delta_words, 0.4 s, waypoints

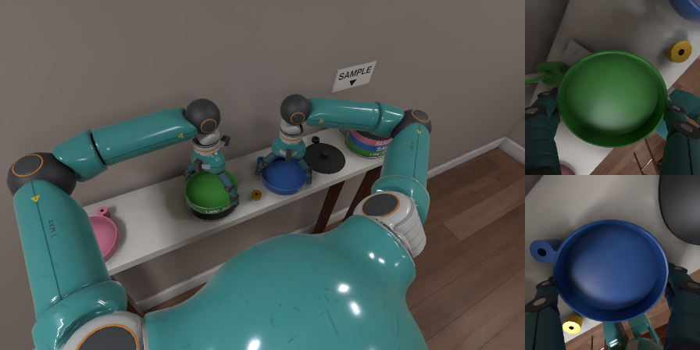R 101 636 568, 0 100 0, 99 0 -11, 126, tips 0 -79 143, 12 75 145, -12 75 145. L -100 601 480, 1 100 0, 85 0 -53, 126, tips 0 76 144, 12 -74 145, -12 -74 145. Base. Camera 651, 4 75 66, 100 -6 0

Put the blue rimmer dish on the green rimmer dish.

R right 0 tipaway 0 close 7t500530508i500479506m500479506 L down 25 close 8t500468508i500522506m500523506
